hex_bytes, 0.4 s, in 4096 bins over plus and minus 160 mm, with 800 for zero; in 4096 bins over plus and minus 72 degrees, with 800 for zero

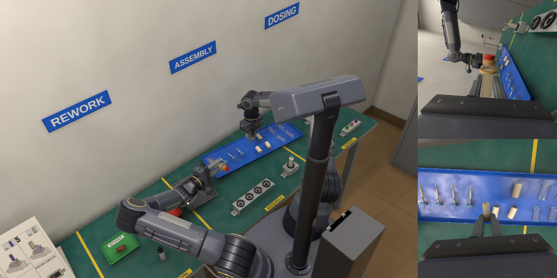R 108 1085 1177, 1 100 -3, 79 0 61, 14. L -56 1034 964, 70 1 72, 10 99 -12, 24. Base. Camera 1985, -6 67 74, 100 10 0

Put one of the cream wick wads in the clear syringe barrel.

4934CA6337FD7A87A6E308057FD7FC800800800DA0800800800
